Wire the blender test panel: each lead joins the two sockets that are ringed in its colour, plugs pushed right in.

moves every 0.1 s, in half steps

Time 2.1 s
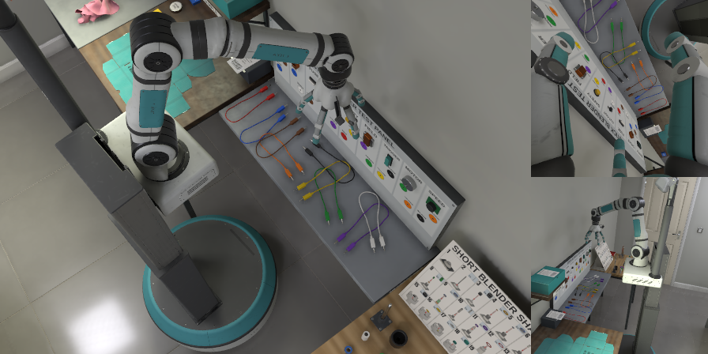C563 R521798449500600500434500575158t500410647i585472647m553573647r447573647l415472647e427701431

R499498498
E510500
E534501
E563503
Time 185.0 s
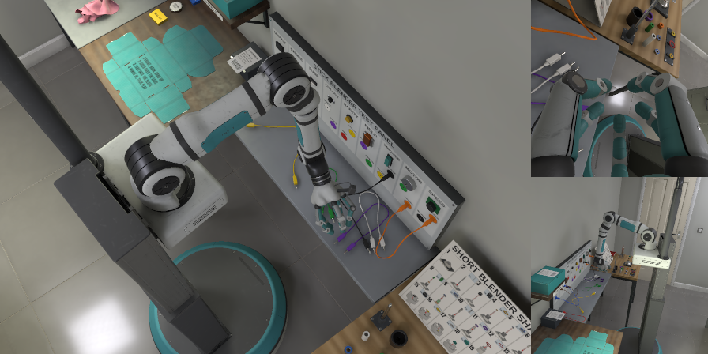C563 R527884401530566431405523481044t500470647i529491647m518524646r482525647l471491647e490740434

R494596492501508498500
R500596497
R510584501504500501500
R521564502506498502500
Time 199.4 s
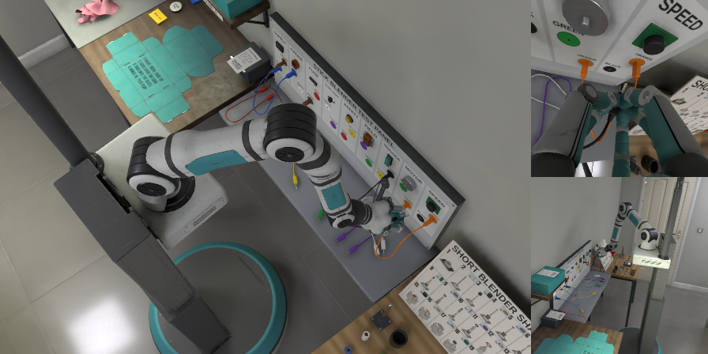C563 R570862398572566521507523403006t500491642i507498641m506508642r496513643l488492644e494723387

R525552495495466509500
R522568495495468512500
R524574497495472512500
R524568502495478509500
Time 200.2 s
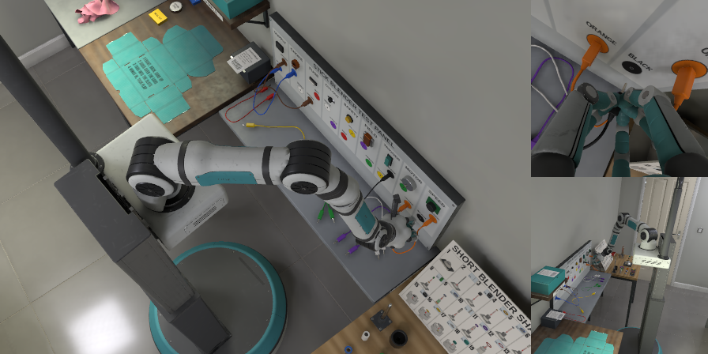C563 R580886399555575536534520408006t500491642i507498641m506508642r496513643l488491644e501747382

R500502503
hold
hold
hold
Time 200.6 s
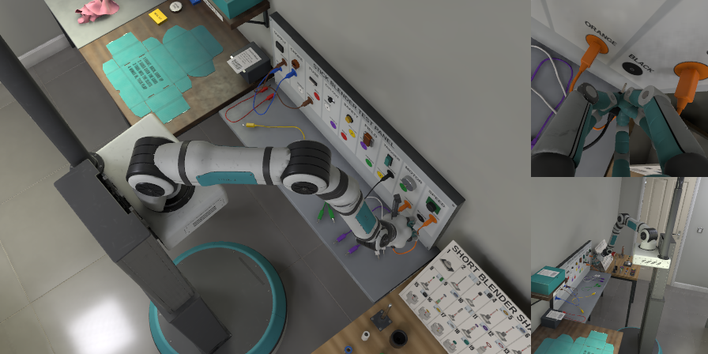C563 R581886399555575536533520408006t500491642i507498641m506508642r496513643l488491644e501748382

hold
hold
R504496508504498495500
R511494515506498492500
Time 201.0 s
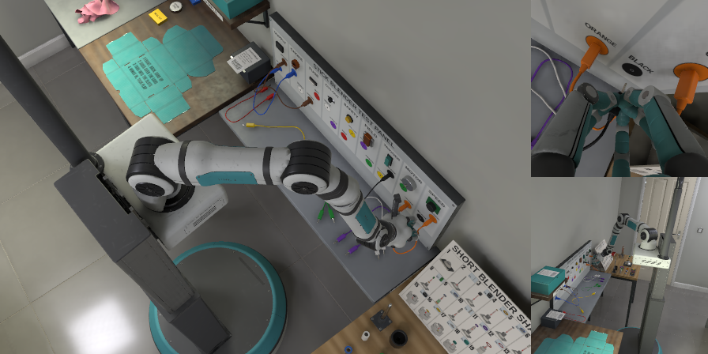C563 R581886400556574537534521408006t500491642i507498641m506508642r496513643l488491644e501748382

R512496513
R511496509
R508496506
R508496506
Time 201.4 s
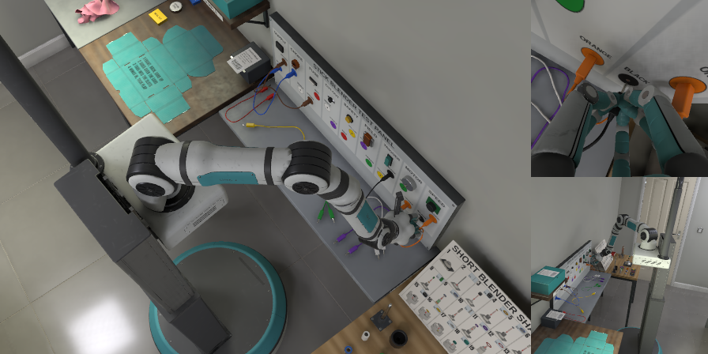C563 R584886402557572539535521409006t500491642i507498640m506508642r496513643l488491644e502750383

R508496506
R506498505
R502498504
hold
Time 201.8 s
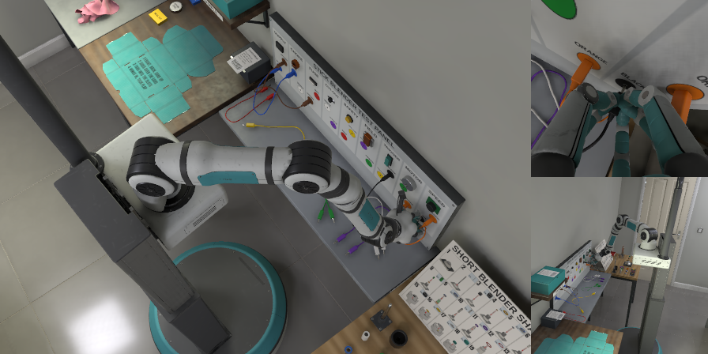C563 R586886403558572539535522409006t500491642i507498640m506508642r496513643l489491644e502751384

hold
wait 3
R502498504t500524480i469510468m479471465r519466463l536519462
R508498506t500526477i467510464m478469461r520464459l538520458
R511498509t500526477i467510463m478469460r520464458l538520457
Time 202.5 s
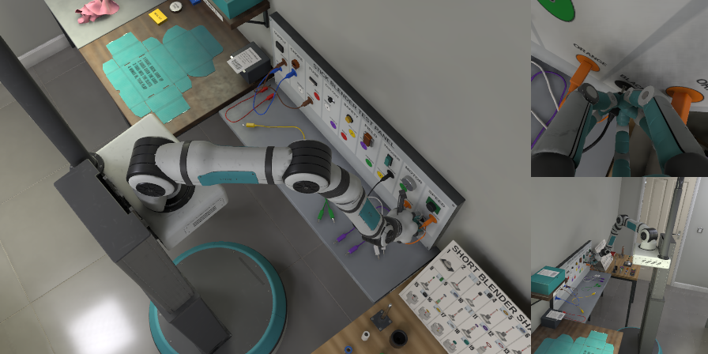C563 R586886404557572539535522409005t500492641i506499640m506508642r497513643l489491643e502751384

R514496512
R514498512
R514498512
R514498512
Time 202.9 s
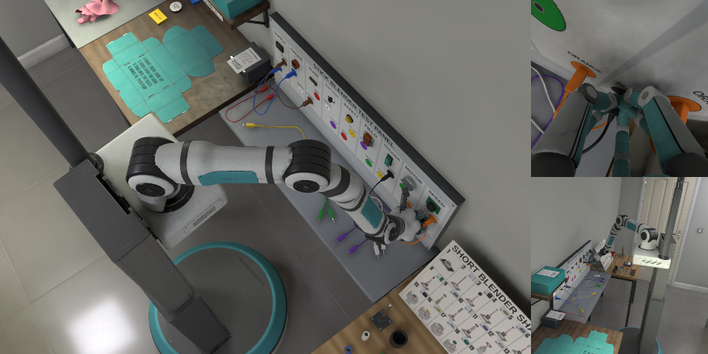C563 R588886405557572539535522409005t500492641i506499640m505508642r497513643l489491643e502752385

R514498512
R514498512
hold
R506498505
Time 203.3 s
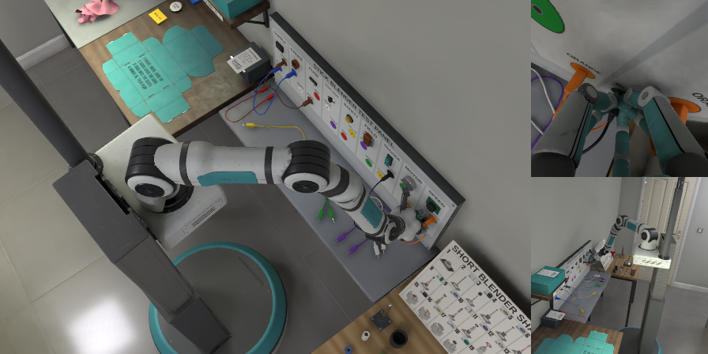C563 R589886405558572539535522409005t500492641i505499640m505508642r497513643l489491643e502753386

R499498502
R499498502
hold
hold
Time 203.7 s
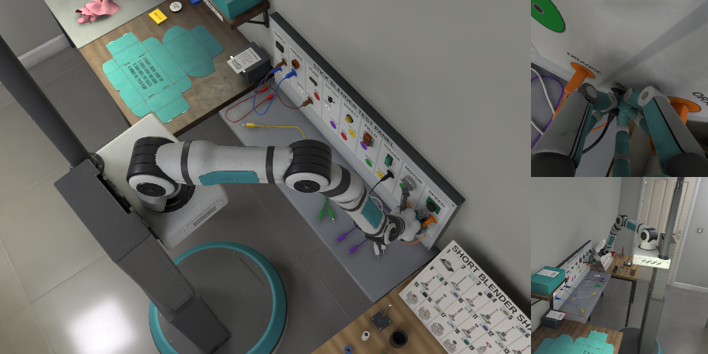C563 R588886405558571539535522409005t500492641i505499640m505508642r497513643l489491643e502752385

R497498500500500500500
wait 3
Rt500523480i469509467m479470464r520466461l536518461
Rt500510491i483505485m488482482r512478480l523513480
R497498500499500502500t500489502i508496502m503504500r496500498l497503498
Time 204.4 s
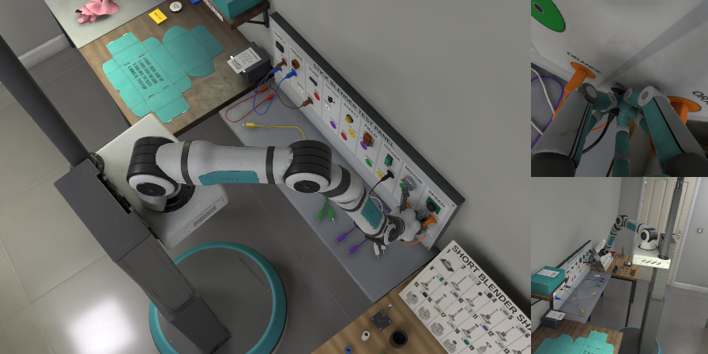C563 R588886405558571540535522409005t500492641i506499640m505508642r497513643l489491643e502752385

Rt500479505i522492506m512516505r487512503l483498503
R499496502t500481506i525492508m513518506l481498504
Rt500487504i528491508m513517505r489510504l481498504
Ri528491508m510512503r494504502l492500502
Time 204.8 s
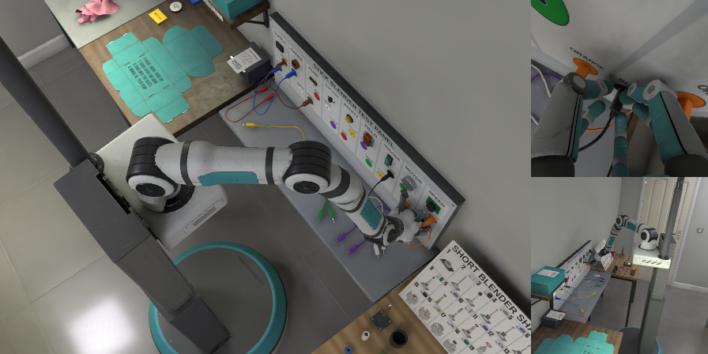C563 R587887405557572539534522409041t500471646i514496641m517524646r485523646l472489647e502752385

Ri529490507r497501501l499501500
R508492506i530490507
R508490506i531489507m501501500
R505486504i532489507m499498500l501501500
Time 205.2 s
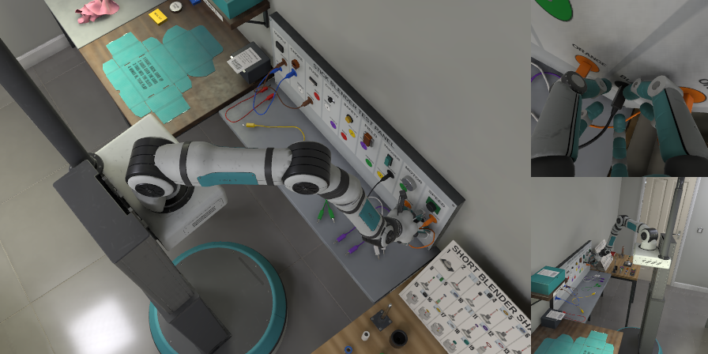C563 R586886404558572539534522409049t500470646i521494643m522531648r482524647l471490647e502752384

R497480500i532489506m497495499
R488468493i531489505m496494499
R474454484
R464438475498498499500i520493502m497497499
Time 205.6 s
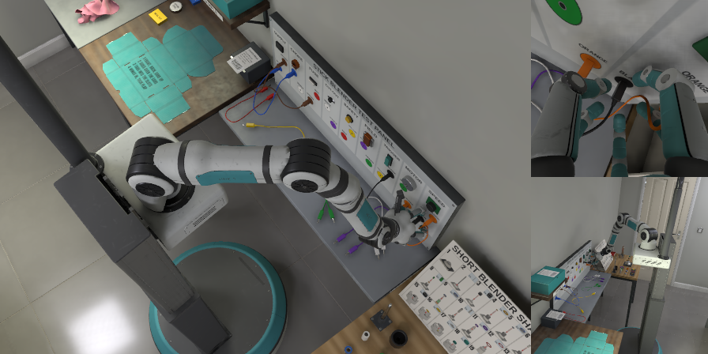C563 R583881402558571540535522409045t500470646i542486648m519526647r482524647l471491647e501745383

R455426470501500496500i510496501m498498499
R451420472505502494500i488504499
R450424482505506494500i479507498m500496499
R453436497504514493500i479507498
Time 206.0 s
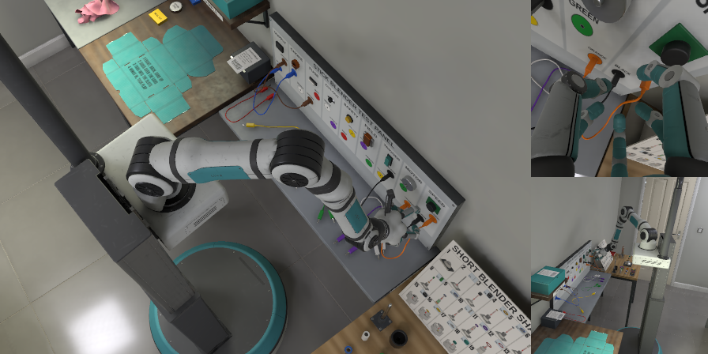C563 R574866396561568540534523409044t500470646i542486649m517525646r482524647l471491647e496729379

R456458518502522494500i487505498m500499500
R457478532503528497500
R454492539501532498500
R454496542500536500500
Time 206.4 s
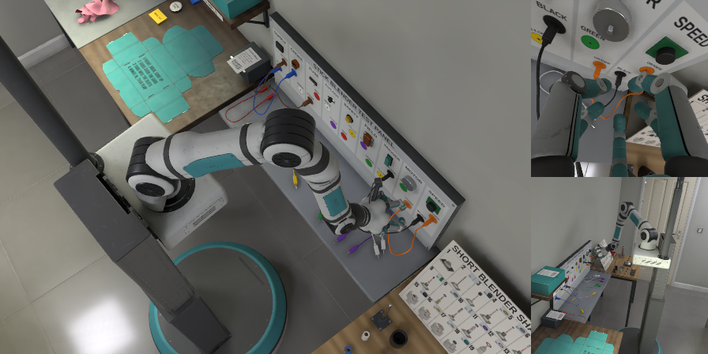C563 R566860400569566530519524405043t500470646i530491647m517523646r482524647l471491647e493721386

R453498544500538500500
R453498544498538499500
R451500543498536499500
R452498541500536500500
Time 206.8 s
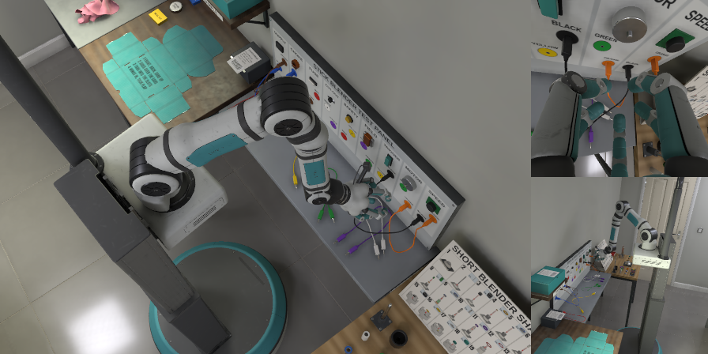C563 R555860411575566508490524403043t500470646i529491647m517523646r482524647l471491647e491718403

R454498542500538500500
R454498542500538500500
R454498542500538500500
R454498542500538500500
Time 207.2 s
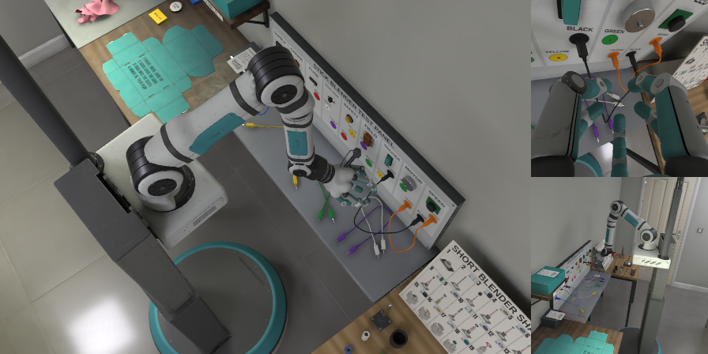C563 R545860420574566488464524410043t500470646i529491647m517523646r482524647l471491647e486717422

R454498545500538500500
R449498548500538500500
R442498553500538500500
R437498559499538502500
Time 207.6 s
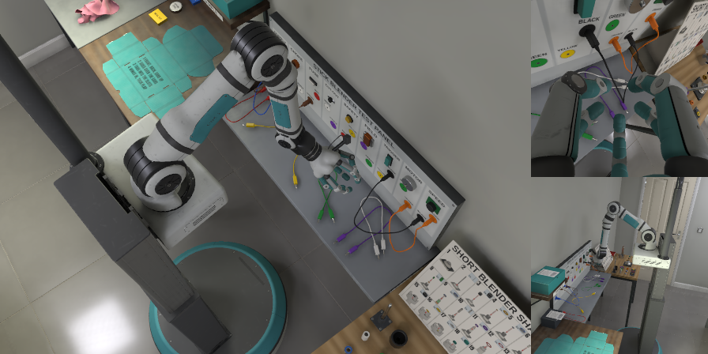C563 R536859428569566470443524421043t500470646i529491647m517523646r482524647l471491647e477718439

R432498566499538502500
R428498567500538500500
R425500568500538500500
R426500569500538500500
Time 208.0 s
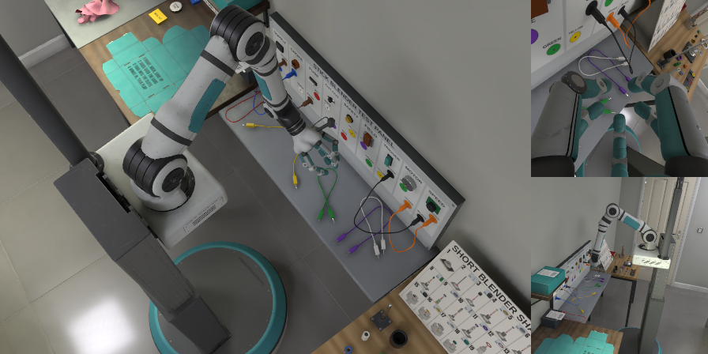C563 R519859445557566450422524442044t500470646i529491647m517523646r482524647l471491647e465720454

R428500567500538500500
R432508563502538501500
R442524556503538503500
R453544547503538503500
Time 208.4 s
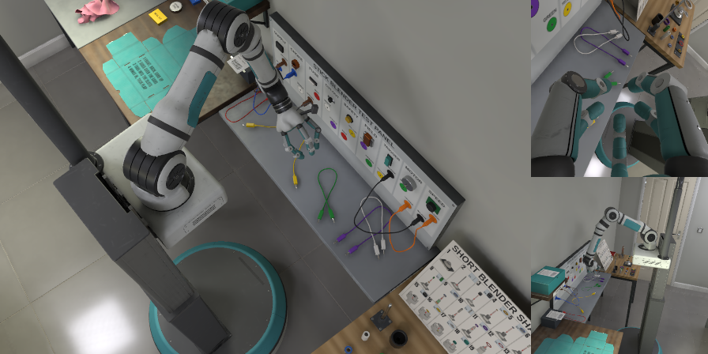C563 R503862459541566437409524466044t500470646i529491647m517523646r482524647l471491647e457727463

R468566535505536504500
R478584529507536504500
R485594521510536503500
R489598517510532503500
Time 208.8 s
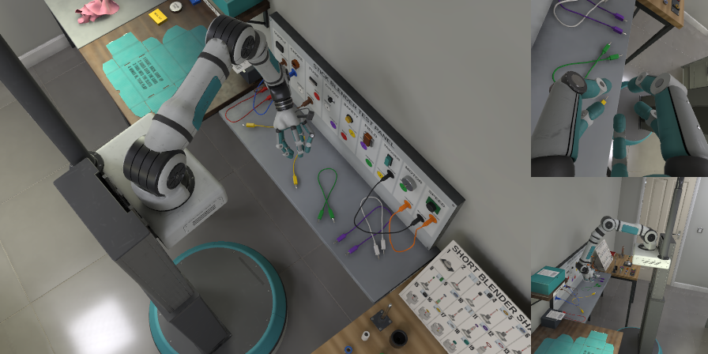C563 R497879466521570432403523493044t500470646i529491647m517523646r482524647l471491647e459745468

R491596511509526502500
R493590505506522502500
R496578499504514501500
R498564493504508501500
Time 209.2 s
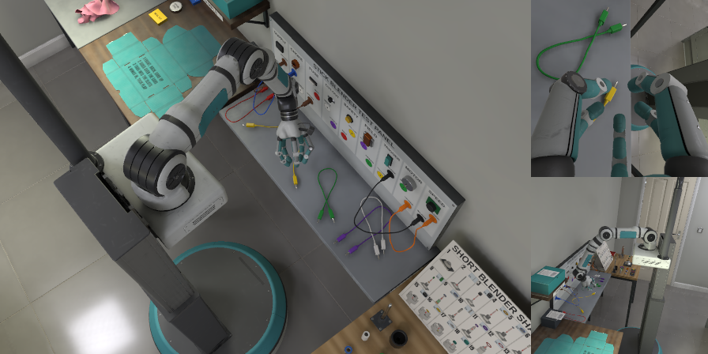C563 R495899468509572432403521510044t500470646i529491647m517523646r482524647l471491647e462765468

R499546492
R499528492
R500512494
hold
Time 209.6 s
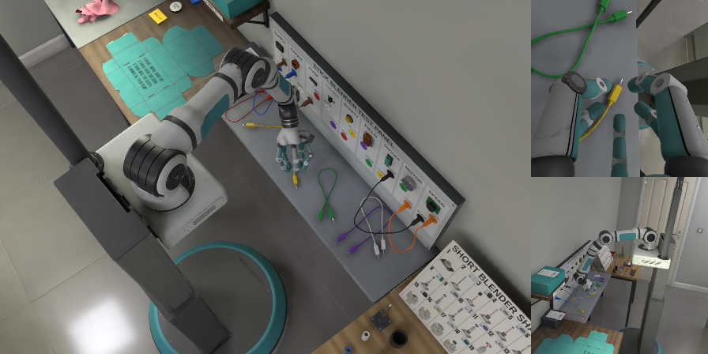C563 R495906467508573432403521511044t500470646i529491647m517523646r482524647l471491647e463772467

hold
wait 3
R503498497
hold
hold
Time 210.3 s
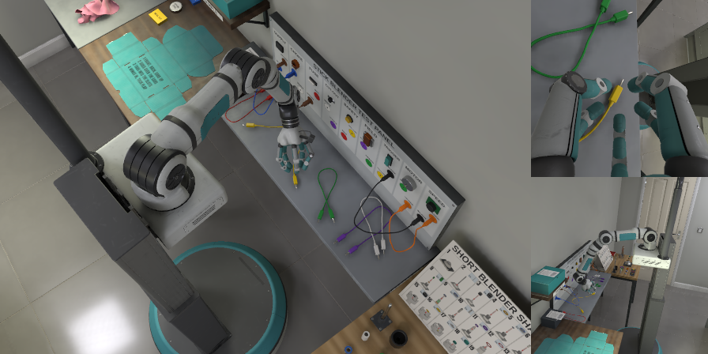C563 R495906467508573433403521511044t500470646i529491647m517523646r482524647l471491647e463771467

hold
R499506489
R497514482
R495520475
R495524472498498499500
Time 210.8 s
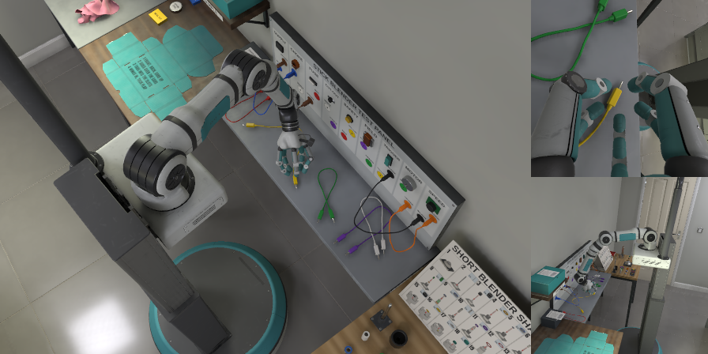C563 R495909464508573433403521511044t500470646i529491647m517523646r482524647l471491647e463773467

R497526476
R497524485
R501518490
R501514493
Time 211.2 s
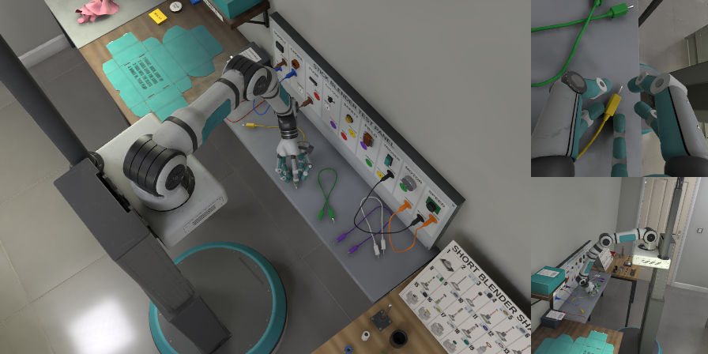C563 R494915461509573432403521510044t500470646i529491647m517523646r482524647l471491647e463778466

hold
hold
hold
R498504496t500503500i496501499m498498500r501498500l502501500
R497508497t500507500i492502499m496495500r503495500l506502500
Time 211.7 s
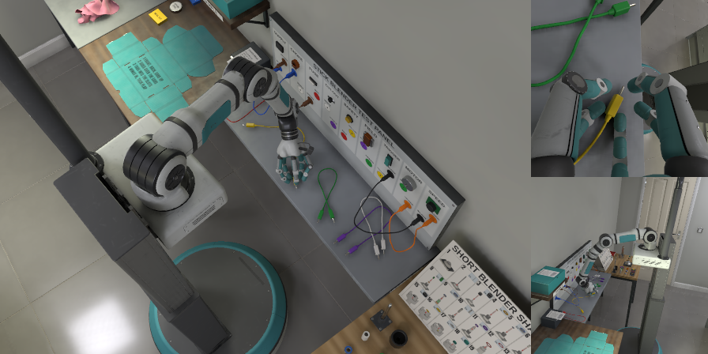C563 R494916461509573432403521510040t500471647i528491647m516523646r485522646l475491646e463778465

Rt500510500i490503500m494492500r504492501l508504501
R500502497t500502499i496501499m498497499r500498500l502502500
Rt500511495i485505493m491487492r507488493l513506493
Rt500518490i475508484m485479484r514479484l524509484
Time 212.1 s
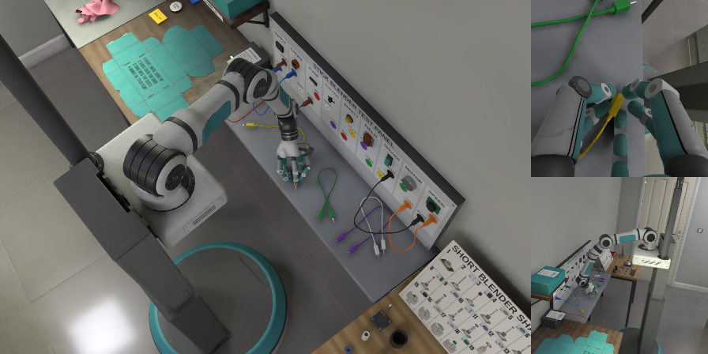C563 R494917461509573432403521510019t500482644i515495643m509513643r491516644l484492644e463780465

Rt500523486i470510478m482474478r518473478l530512477
Rt500515490i480507484m487483484r512477481l523513481
Ri484506487m488484485r510478483
Rt500511492m488484486r509478484
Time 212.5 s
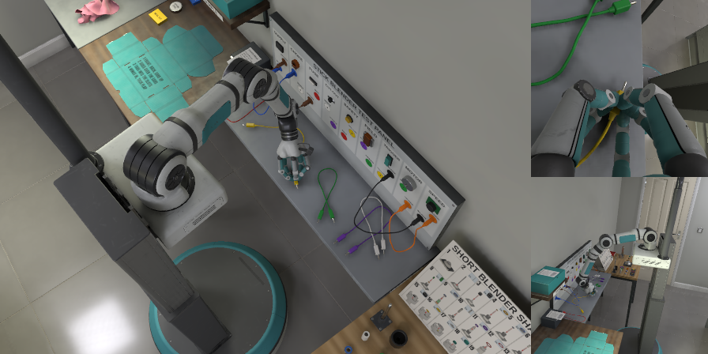C563 R494916461509573432403521510007t500489640i506497638m506508640r497513641l489491642e463780465

hold
Ri485506488
Rr508478483
R500490500
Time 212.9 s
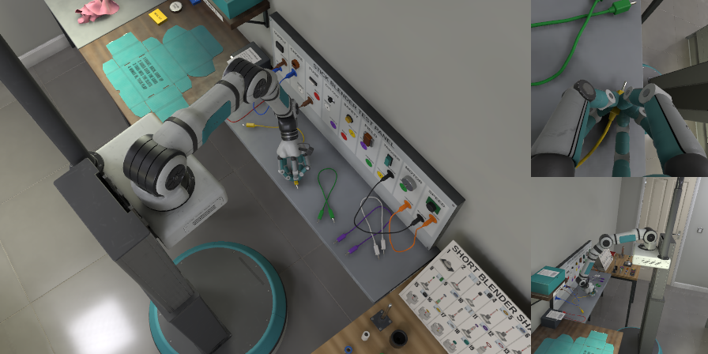C563 R494916461509573432403521510007t500489640i506497638m506507640r497513642l489491642e463780465

R499478502
R499464504500496500500
R497452503498494499500
R499436502494488498500
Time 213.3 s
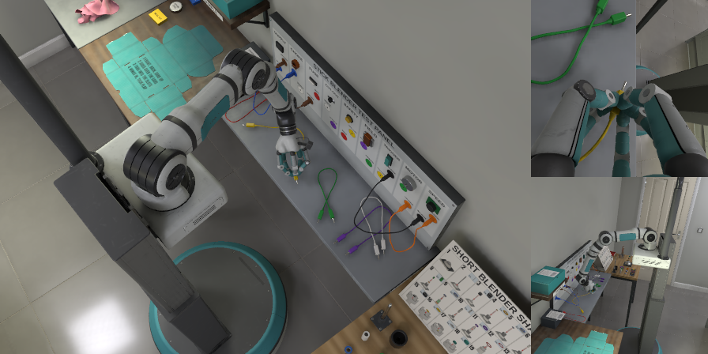C563 R494908462512572432403522507007t500489640i506497638m506507640r497513642l489491642e463772467

R498424496491482498500
R501414490488476498500
R503406487488472498500
R507402485491472498500
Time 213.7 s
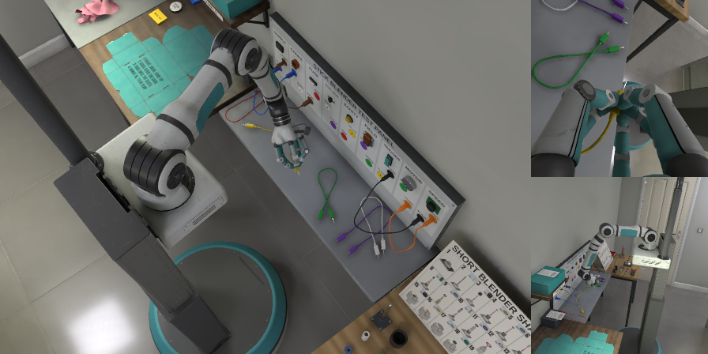C563 R495889461526567430404523487007t500489640i506497638m506507640r497513642l489491642e459756470

R510400482496472499500r507477483
R512400479498472499500
R515404479498472499500
R521416478498472499500l521514482
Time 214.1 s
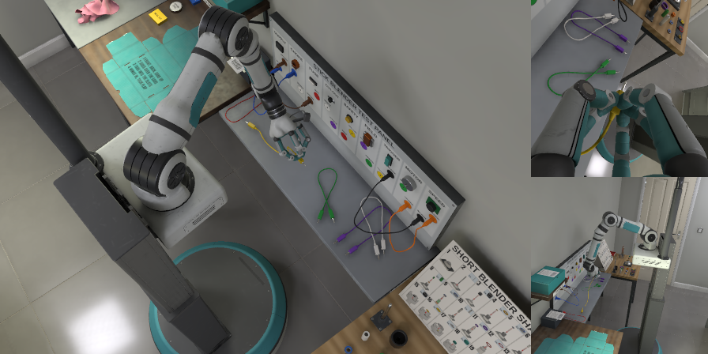C563 R498870457539566436408524469007t500489640i506497638m506507640r497513642l489491642e456733467

R526432478497470500500
R535456477499468502500
R542476475500468500500
R547488475498466499500
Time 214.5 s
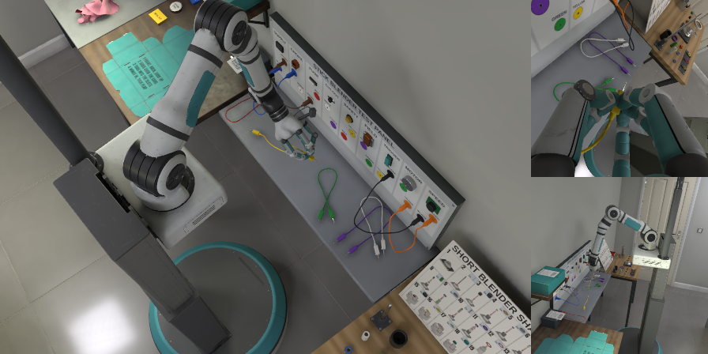C563 R507860453554566448419523445007t500489640i506497638m506507640r497513642l489491642e456722461

R550494474498466499500
R550498474500464500500
R547500475501464498500
R547498475501464498500
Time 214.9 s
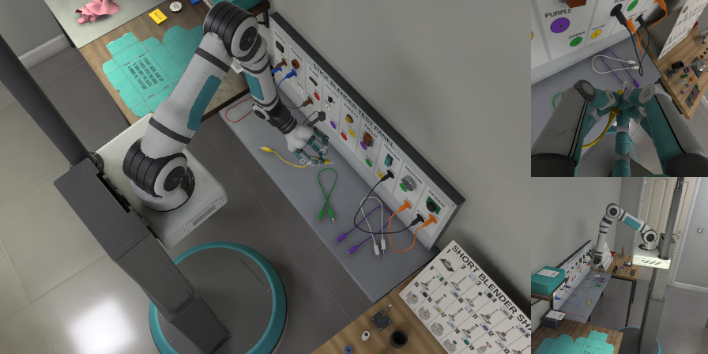C563 R518860448566565464437523426007t500489640i506497638m506507640r497513642l489491642e462719455

R546498476500464500500
R545498478500464500500r506477482
R542500478500464500500
R542498478501464498500
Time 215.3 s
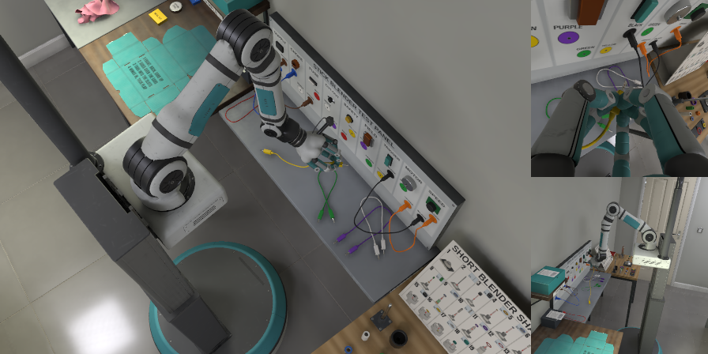C563 R528860444573565482458523412007t500489640i506497638m506507640r497513641l489491642e470718447

R542498478501464498500r506476483
R544498479502464501500l521515482
R541500479502464501500
R540504481500464500500
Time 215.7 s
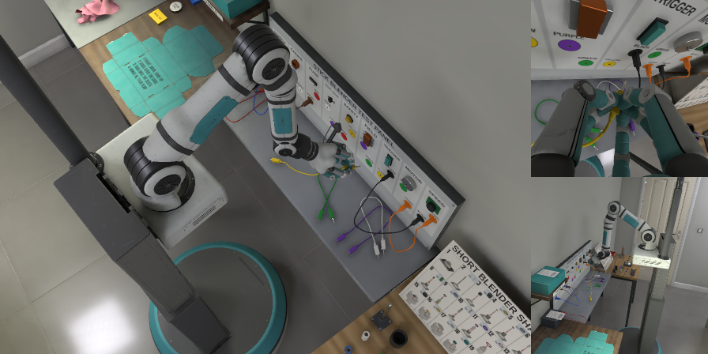C563 R537860441575566502482523404007t500489640i506497638m506507640r497513642l489491642e479718435

R537512481500464500500
R534524481500464503500
R527536481500464503500
R523548482500464503500
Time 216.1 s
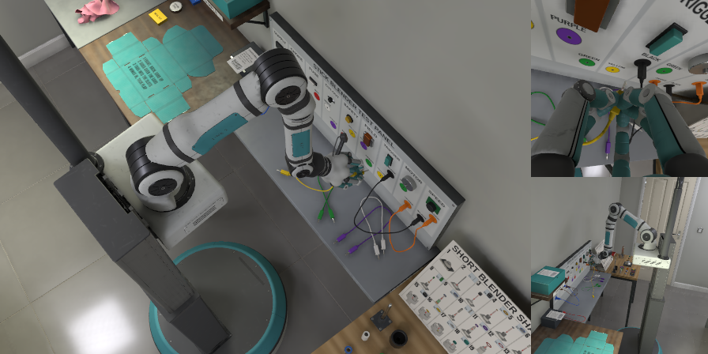C563 R544865438572567519505522403007t500489640i506497638m506507640r497513642l489491642e489722422

R520556485499466504500
R520558488499468504500r505476482
R519556493499470504500
R521550500499478504500
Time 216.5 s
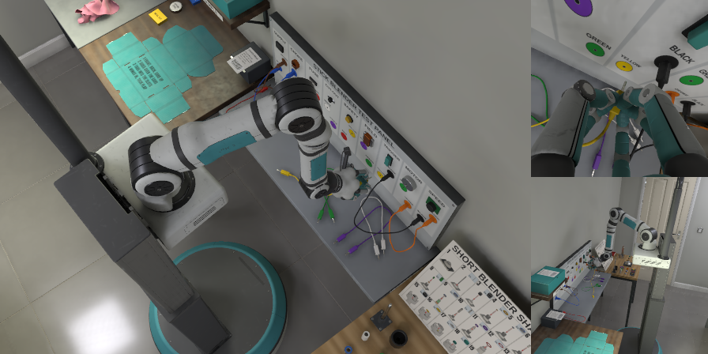C563 R549879436563569536529522407007t500489640i506497638m506507640r497513642l489491642e497733412

R522542505499486502500
R519532508500492500500t500513492i484506488m487483485r511477482l523514481
R514522509
R508510506i484506487
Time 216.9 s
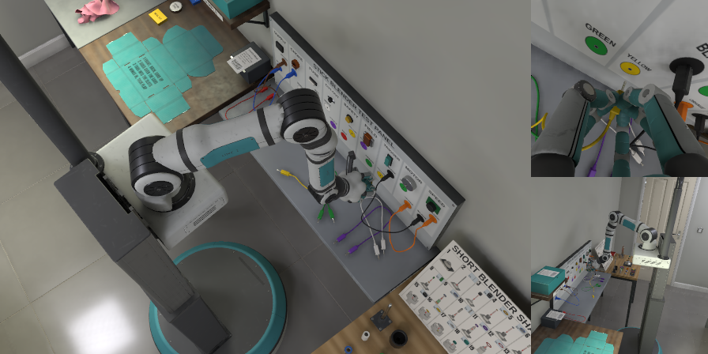C563 R553886438560570538533522408006t500489641i506497639m506507640r497513642l489491642e499741410

Rt500514491i483506487l524515481
hold
Rm486482484
Rt500515491i483507486r511476481l524515480
